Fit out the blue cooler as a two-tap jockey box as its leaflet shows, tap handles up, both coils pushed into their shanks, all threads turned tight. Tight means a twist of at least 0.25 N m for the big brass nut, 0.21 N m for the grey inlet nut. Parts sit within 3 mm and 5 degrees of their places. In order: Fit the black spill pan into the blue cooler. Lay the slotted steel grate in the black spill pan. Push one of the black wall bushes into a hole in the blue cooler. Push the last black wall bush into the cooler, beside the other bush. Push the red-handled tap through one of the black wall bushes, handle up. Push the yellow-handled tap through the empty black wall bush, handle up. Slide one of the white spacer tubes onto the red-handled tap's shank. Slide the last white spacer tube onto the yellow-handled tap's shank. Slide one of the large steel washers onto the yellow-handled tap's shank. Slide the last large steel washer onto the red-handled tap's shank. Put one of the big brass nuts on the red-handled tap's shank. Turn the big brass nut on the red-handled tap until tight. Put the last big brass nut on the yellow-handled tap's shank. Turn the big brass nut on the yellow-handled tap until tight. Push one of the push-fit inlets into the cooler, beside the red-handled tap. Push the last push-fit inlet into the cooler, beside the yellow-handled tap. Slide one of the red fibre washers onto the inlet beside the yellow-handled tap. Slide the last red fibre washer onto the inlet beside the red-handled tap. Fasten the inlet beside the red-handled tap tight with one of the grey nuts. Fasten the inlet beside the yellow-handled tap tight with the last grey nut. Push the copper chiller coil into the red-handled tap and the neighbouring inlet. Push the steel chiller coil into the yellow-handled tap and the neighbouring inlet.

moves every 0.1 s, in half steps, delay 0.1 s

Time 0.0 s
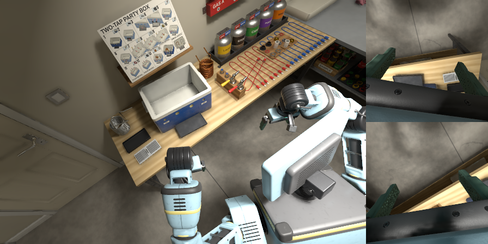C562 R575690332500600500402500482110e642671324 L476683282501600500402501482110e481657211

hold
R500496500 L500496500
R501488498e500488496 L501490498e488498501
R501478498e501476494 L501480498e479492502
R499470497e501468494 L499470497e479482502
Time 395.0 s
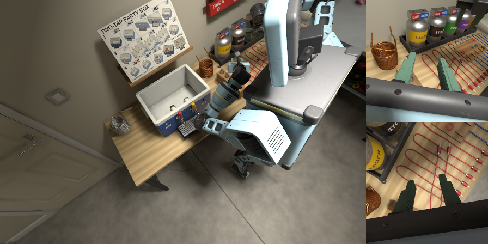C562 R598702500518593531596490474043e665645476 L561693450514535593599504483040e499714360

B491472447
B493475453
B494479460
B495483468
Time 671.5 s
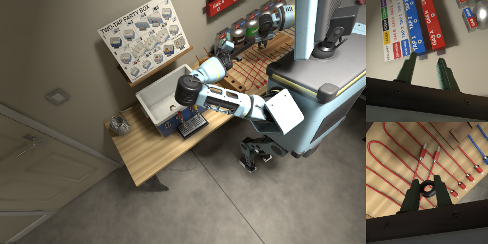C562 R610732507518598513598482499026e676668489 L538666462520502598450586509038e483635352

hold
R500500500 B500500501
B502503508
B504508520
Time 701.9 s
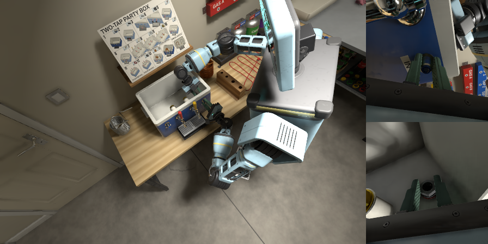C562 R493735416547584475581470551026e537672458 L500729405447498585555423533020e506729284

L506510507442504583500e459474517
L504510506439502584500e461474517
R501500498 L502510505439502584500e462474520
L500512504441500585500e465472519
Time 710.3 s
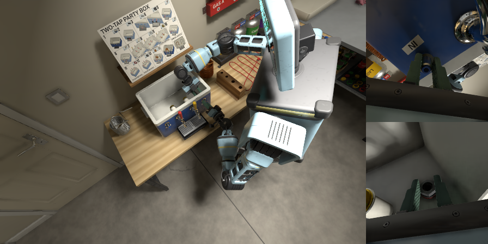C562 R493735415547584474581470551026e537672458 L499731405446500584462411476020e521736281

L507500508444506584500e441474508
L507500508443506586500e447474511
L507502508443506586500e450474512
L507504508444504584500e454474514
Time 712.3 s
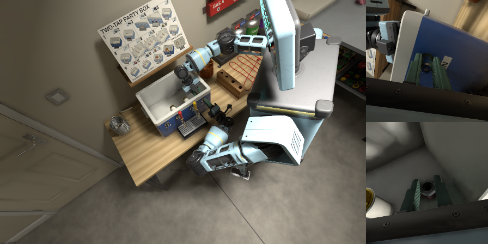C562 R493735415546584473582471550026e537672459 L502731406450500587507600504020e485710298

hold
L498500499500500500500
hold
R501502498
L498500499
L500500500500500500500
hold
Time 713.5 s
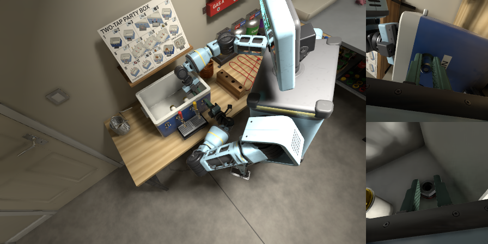C562 R493735415547584474581470550026e537672458 L502731406450500587506600504029e485710298

L500500500
L498500499502498496500
L494498499514496480500
L489498499526496457500
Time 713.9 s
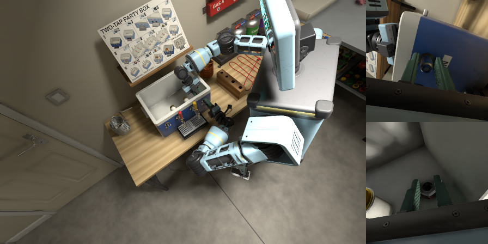C562 R493735415547584474581470550026e537672458 L502731406449500586512599508029e485711298

L490500498540498437500
L496500498551500422500
L501502498554500415500e526526477
L501502498555500413500
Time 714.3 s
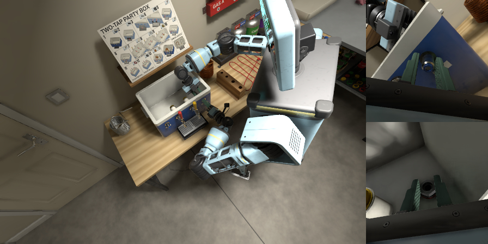C562 R493735415547584474581470550026e537672458 L500731406449500586561570536029e490716293

L500500500555498413500
L500502500555498413500
L501500498557500414500e530526483
L501502498556500416500
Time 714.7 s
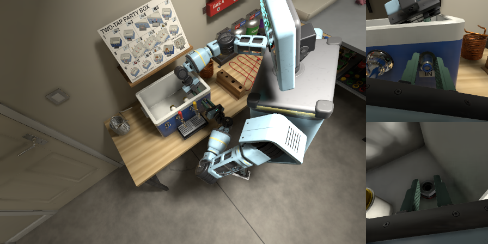C562 R493735415547584474581470550026e537672458 L500731406448500586585510551029e497722288

L500502500555498413500
L500500500555498413500
L501500498555500413500e534522487
L501502498555500413500
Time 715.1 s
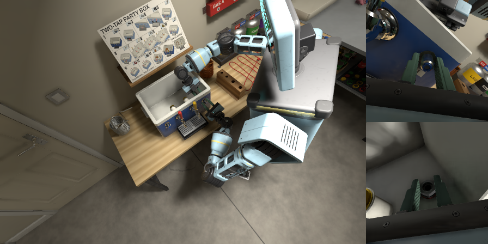C562 R493735415547584474581470550026e537672458 L500731406448500586562430537029e505728285

L500500500555498413500
L502500501555498413500
L502500501555498413500e544522491
L503502499555500413500
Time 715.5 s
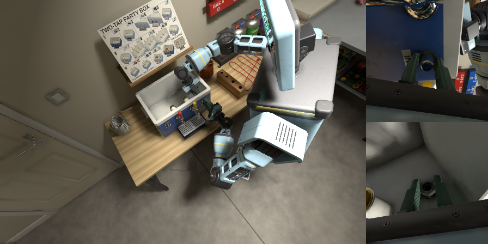C562 R493735415547584474581470550026e537672458 L500730406448500586503400502029e514733282

L500502500555500413500
L503504499555498413500
L502500501555498413500e557524500
L502502501555498413500
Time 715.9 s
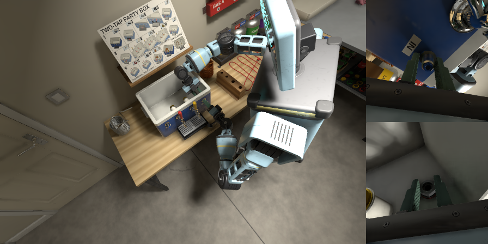C562 R493735415547584474581470550026e537672458 L500731406448500586442426465029e526738281

L500500500555498413500
L503502499553498412500
L503500499553500412500
L502502501555498413500e565512512
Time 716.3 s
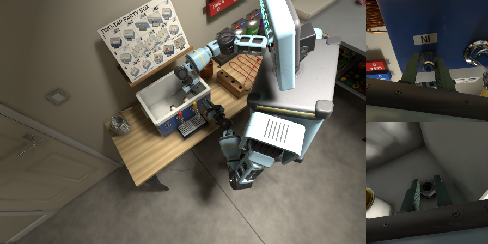C562 R493735415547584474581470550026e537672458 L500731406449500586414494449029e541742283

L502500501555498413500
L502502501552498414500
L503502499545498426500
L502500501536498441500
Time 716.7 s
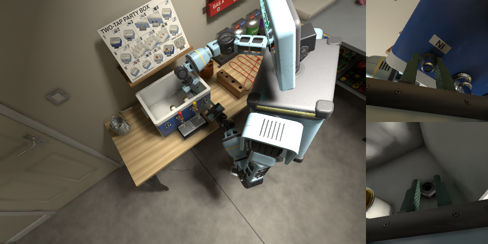C562 R493735415547584474581470550026e537672458 L500731406448500586430557457029e554744286

L500500500521500468500
hold
L498502499501500498500
L500500500500500500471
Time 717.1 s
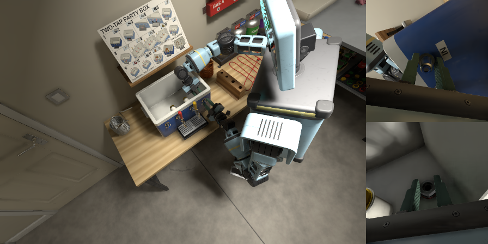C562 R493735415547584474581470550026e537672458 L500731406448500586443575466029e556744287

hold
hold
hold
L500500500497500503500
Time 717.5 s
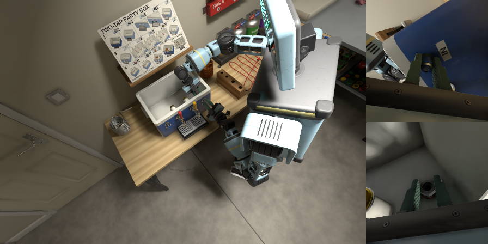C562 R493735415547584474581470550026e537672458 L500731406448500586443575466020e556744287

L500500500486500520500
L500500500475500541500
L498498499460502563500
L498498499451502579500
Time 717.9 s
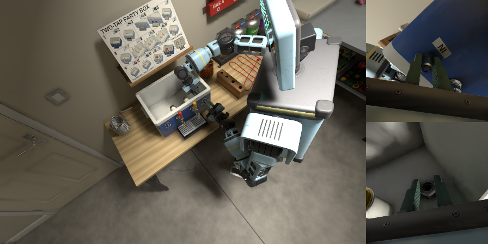C562 R493735415547584474581470551026e537672458 L500731406448500585426549454020e552744286

L500496500447504588500e429492478
R501502498 L502496501446504590500
L502494501446504590500e419484485
L503494503447504588500
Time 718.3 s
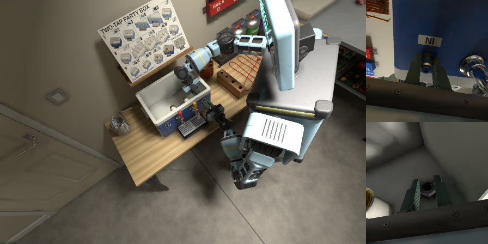C562 R493735415547584474581470551026e537672458 L500731406447501585418474449020e537742282

L503494503447506588500
L505496504447506588500
L506496505445506587500e429472501
L506496505445506587500e432472504
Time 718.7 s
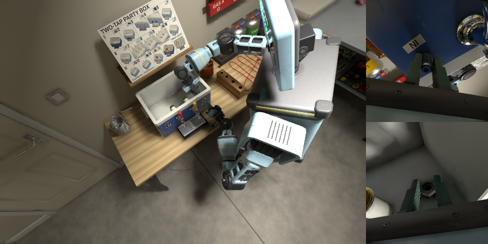C562 R493735415547584474581470551026e537672458 L499731405447500585464410477020e523737281

L508498506445506587500e438472507
L508500506445506587500
L507500508442506588500
L507502508441504585500
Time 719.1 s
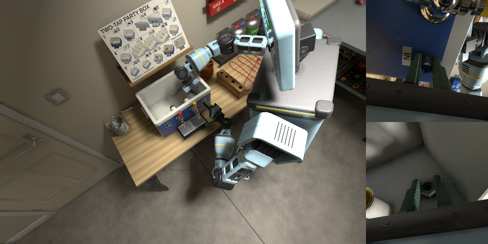C562 R493735415547584475581470551026e537672458 L499730405447499585520403511020e511731282

L507504508442504583500e453474516
L506506507441504585500e453472516
R502502496 L505508504441504585500e457472518
L505508504441502585500e461474517
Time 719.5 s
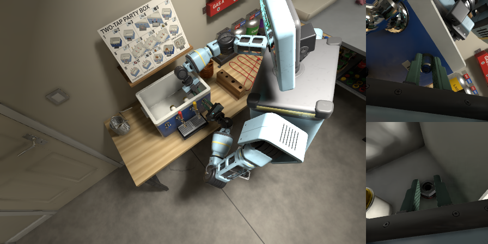C562 R493735415547585475581471551026e537672458 L500729406448498585576454546020e502726286

L503510503441502585500e463474518
L501510503439500586500e464472521
L499510502441500585500
L497510501441500585500
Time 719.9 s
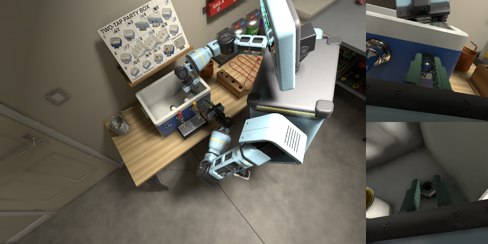C562 R493735415547585474581471550026e537672458 L501729406449498586582530549020e494720290

L496508500441498585500
L492508498441498585500e467468524
L492506498440498587500
L490504498442498588500
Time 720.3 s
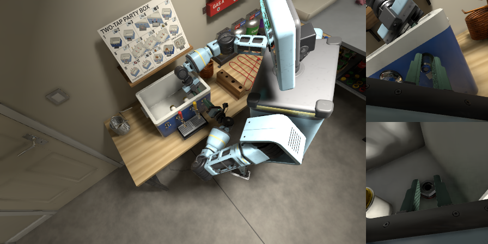C562 R493735415547585474581471551026e537672458 L502731406449500586541588525020e488714295

L488500497450498576500
L490498498462498560500
L492496498477500536500
hold
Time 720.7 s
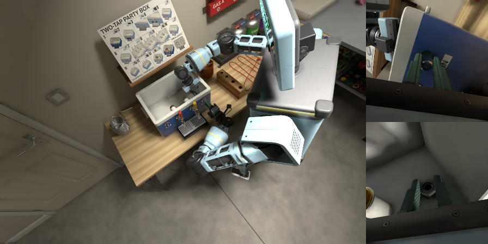C562 R493735415547585474581471551026e537672458 L501731406449500586507600504020e485710298

L496494500498498504500
hold
hold
R503502497508502488500
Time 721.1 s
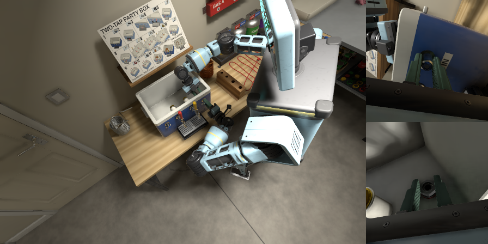C562 R493735415547585474581471551026e537672458 L501731406449500586506600503020e485710298

R503502497513502477500
R505500498517502473500
R505500498516502474500
R503500497510502483500
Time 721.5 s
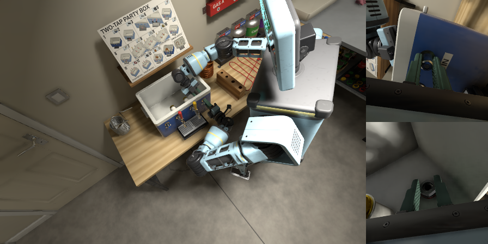C562 R494735415560578482575454547026e532674448 L501731406449500586506600503020e485710298

hold
hold
R503502497504502495500
R503500497505502494500
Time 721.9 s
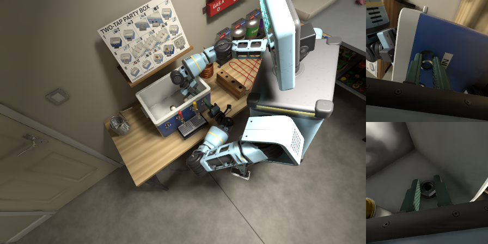C562 R494735415562577484574450546026e531674446 L501731406449500586506600503020e485710298

R503500497506502492500
R503500497506502492500
hold
hold
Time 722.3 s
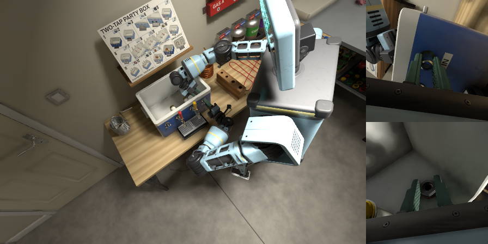C562 R494735415564575485572448545026e530674444 L501731406449500586506600503020e485710298

hold
R503502497502502496513
hold
hold
hold
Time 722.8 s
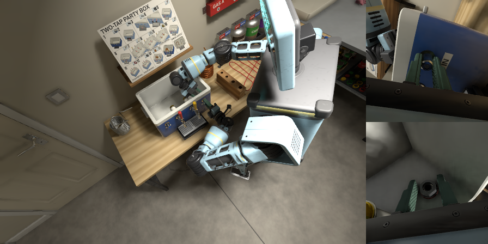C562 R494735415565575485572447545039e530675444 L501731406449500586506600503020e485710298

hold
hold
L500500500500500500500
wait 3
L500500500500500500518
hold
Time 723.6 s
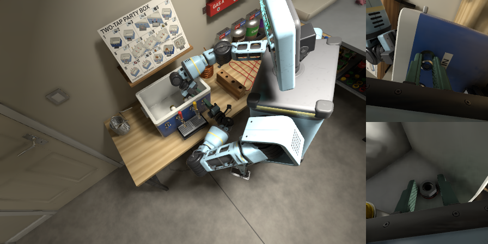C562 R494735415565575485572446544039e530675443 L501731406449500586505600503024e485710298

R498498499
hold
hold
hold
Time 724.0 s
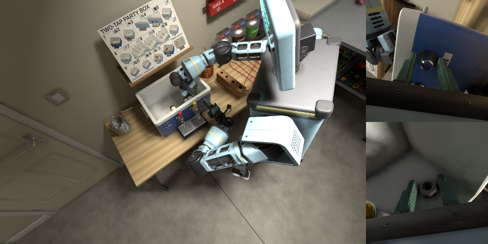C562 R494735415565575485572446544039e530675443 L501731406449500586505600503038e485710298

R495484502 L510496483
R487464505 L520494461501500498500
R479440508 L526488437506502492500
R473422510e488448477 L524480423510508483500
R477404520501500507500e498426505 L498460422522516466500
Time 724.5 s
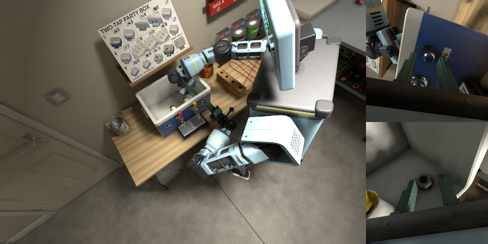C562 R491726416565575485572446544039e528668440 L505729396450501587510599505038e486709286

R488402527503500517500e514422542 L473442430531522451500
R507436534504500524500 L468444446529522452500
R524478535504500526500 L474458460522518462500
R531498534503500528500 L478466466519514467500e524464428
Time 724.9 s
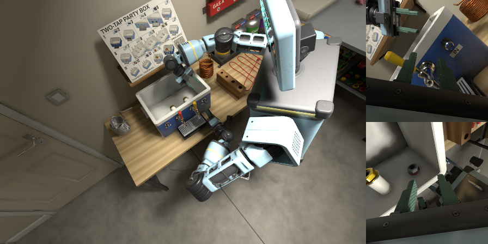C562 R491710423552584487579457543039e534655454 L500718381464498593546587519038e486694264

R532496532505500528500 L476462465519512467500e537472424
R539496535505500533500 L470464455518512460500e546466418
R543496541506500536500 L463462446516510455500e547450420
R547498546507498538500 L461464440514508449500
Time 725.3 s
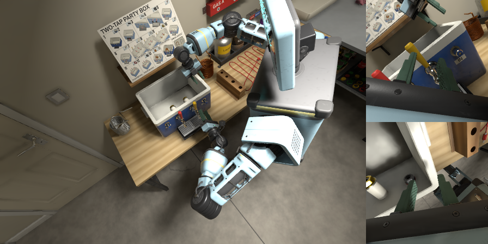C562 R498709429533594490587473542039e549648473 L494712373471496596568570524038e495686247

R558498551508494536500e598478580 L456472438510504445500
R570496558508492536500e612482578 L451482434503500440500
R580492565508486530500e622492571 L449490428495496438500
R592490573511478525500e630500562 L448500426488492435500
